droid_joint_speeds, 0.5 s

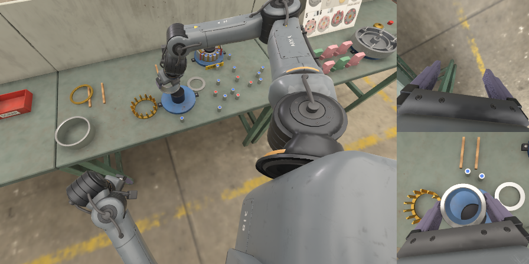R joints 77 84 -88 108 -64 -31 -32, 466 -548 120, 38 -32 -86, -64 -77 0, 89. L joints 22 -10 -37 90 14 -115 25, 461 -35 61, 0 0 -100, 0 100 0, 94. Torso joints 423. Base. Head -73 64. Camera 177 -59 714, 12 -42 -90, -96 -29 0

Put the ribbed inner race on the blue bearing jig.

[-0.08, 0.15, -0.03, 0.22, 0.07, -0.07, 0.05, 0.15, 0.00, 0.00, 0.00, 0.00, 0.00, 0.00, 0.00, 0.00, 0.000, 0.000, 0.000, 0.000, 0.00, 0.00]
